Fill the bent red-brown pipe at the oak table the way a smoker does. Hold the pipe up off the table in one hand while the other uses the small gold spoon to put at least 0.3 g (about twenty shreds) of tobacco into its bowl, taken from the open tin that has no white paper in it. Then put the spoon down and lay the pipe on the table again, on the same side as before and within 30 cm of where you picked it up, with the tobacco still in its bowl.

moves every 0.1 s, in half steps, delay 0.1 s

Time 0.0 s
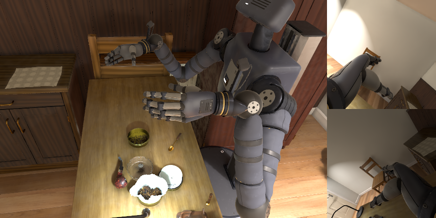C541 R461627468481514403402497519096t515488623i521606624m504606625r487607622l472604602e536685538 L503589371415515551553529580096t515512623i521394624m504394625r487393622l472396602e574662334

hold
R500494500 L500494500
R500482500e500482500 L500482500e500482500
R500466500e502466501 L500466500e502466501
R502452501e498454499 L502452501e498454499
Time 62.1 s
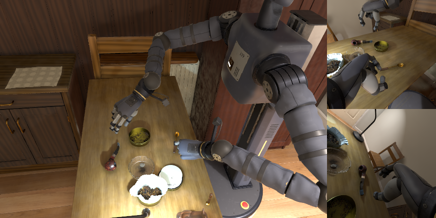C541 R466671419461592489449469420054t515512625i523581625m506582626r490541566l479539559e504630523 L534688409506581559600500490010t518471606i517435608m506456574r490460566l479461560e617635328

R504492515500502500500
hold
hold
hold
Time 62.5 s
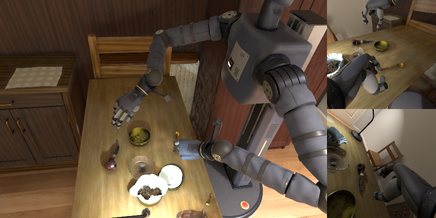C541 R467669422461592489448469421054t515512625i523581625m506582626r490541566l479539559e504629527 L534688409506581559600500490010t518471606i517435608m506456574r490460566l479461560e617635328

hold
hold
hold
hold
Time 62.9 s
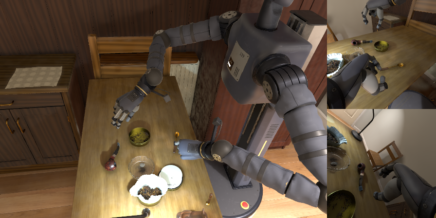C541 R467669422461592489448469421054t515512625i523581625m506582626r490541566l479539559e504629527 L534688409506581559600500490010t518471606i517435608m506456574r490460566l479461560e617635328

hold
hold
hold
hold
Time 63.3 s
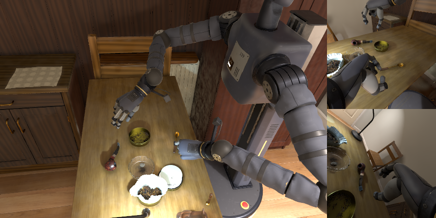C541 R467669422461592489448469421054t515512625i523581625m506582626r490541566l479539559e504629527 L534688409506581559600500490010t518471606i517435608m506456574r490460566l479461560e617635328

done
